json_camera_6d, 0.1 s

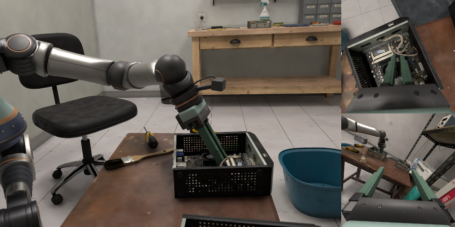R -495 6 499, 100 5 -6, -6 -8 -100, 80. L 114 101 663, 50 86 11, -34 31 -89, 12. Camera 358, -5 -95 -31
{"right": {"position": [-0.495, 0.006, 0.499], "rotation": [0.050, -0.996, 0.075, -0.058, -0.078, -0.995], "gripper": 0.080}, "left": {"position": [0.114, 0.101, 0.663], "rotation": [0.796, -0.409, -0.446, -0.337, 0.312, -0.888], "gripper": 0.012}}

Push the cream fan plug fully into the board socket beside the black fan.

{"right": {"position": [-0.495, 0.006, 0.499], "rotation": [0.049, -0.996, 0.075, -0.058, -0.078, -0.995], "gripper": 0.080}, "left": {"position": [0.121, 0.099, 0.662], "rotation": [0.841, -0.325, -0.432, -0.335, 0.315, -0.888], "gripper": 0.012}}
